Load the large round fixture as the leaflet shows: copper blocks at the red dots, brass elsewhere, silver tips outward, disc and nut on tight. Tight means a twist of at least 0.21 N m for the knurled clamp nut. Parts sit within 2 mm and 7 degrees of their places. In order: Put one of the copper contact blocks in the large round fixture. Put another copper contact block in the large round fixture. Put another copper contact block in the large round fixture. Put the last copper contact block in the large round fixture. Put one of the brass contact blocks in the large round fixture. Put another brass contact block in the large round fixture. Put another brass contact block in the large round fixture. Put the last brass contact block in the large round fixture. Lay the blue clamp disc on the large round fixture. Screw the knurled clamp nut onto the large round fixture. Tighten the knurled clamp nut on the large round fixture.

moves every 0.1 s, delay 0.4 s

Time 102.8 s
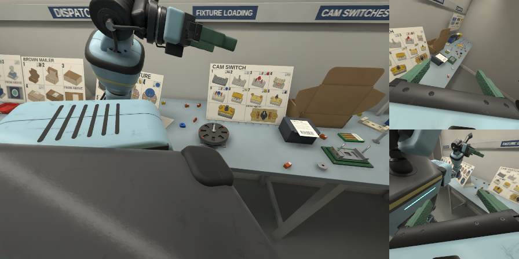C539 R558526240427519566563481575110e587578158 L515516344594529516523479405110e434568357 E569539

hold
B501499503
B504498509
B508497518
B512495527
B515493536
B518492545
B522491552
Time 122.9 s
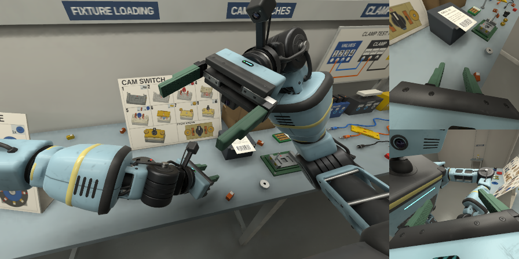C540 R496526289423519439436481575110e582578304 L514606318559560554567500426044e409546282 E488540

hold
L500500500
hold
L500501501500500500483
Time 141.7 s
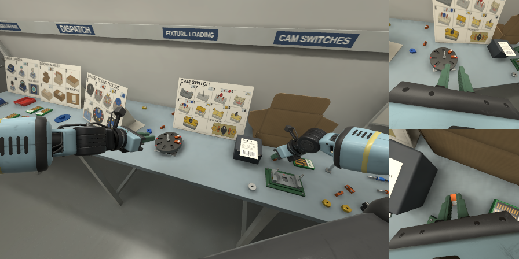C540 R597637364487590542595500530013e633557277 L455598355545557569584500446020e379534269 E488540

R504473487504516500500
R504473486505517500500
R503472487506517499500
R503472486506516499500
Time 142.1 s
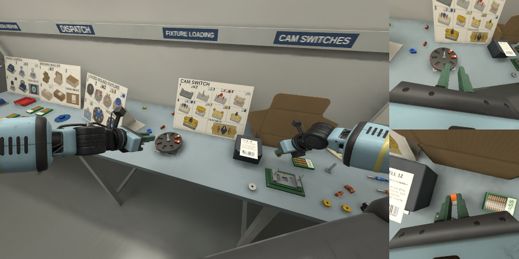C540 R599627362494588547599500513013e636554272 L455598355545557569584500446020e379534269 E488540

R503476488505513499500
R502482490504510499500
R500491495502506500500
R500497499
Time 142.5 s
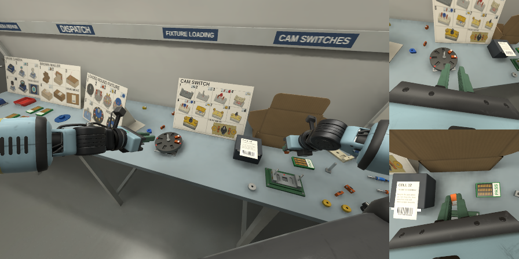C540 R600614356507584554599499488013e639552265 L455598355545557569584500446020e379534270 E488540

hold
hold
hold
B501501500
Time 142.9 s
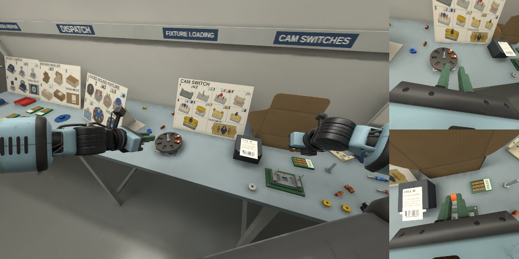C540 R601608352514581557597500475013e640550262 L455598355545557569584500446020e379534270 E488540

B502504500
B503506500
B505508500
B507511500
R500500500 B508514500
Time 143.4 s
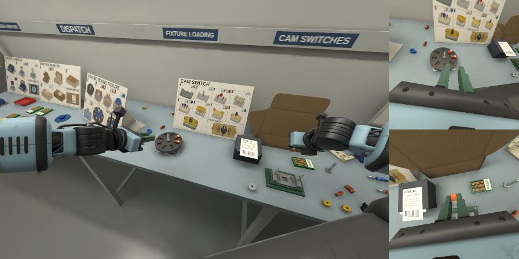C540 R601608352514581557597500476013e640550262 L455598355545557569584500446020e379534270 E488540

B509516500
B510517500
B512519500
B513522500
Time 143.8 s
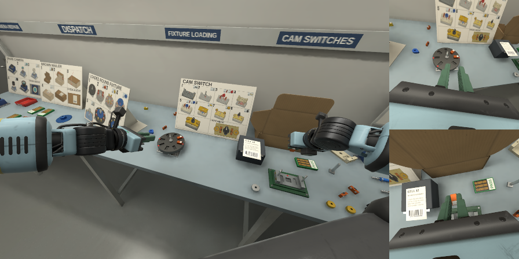C540 R601608352514581557597500476013e640550262 L455597355545557569584500446020e379534270 E488540

B514524500
B515526500
B517528500
B518529500
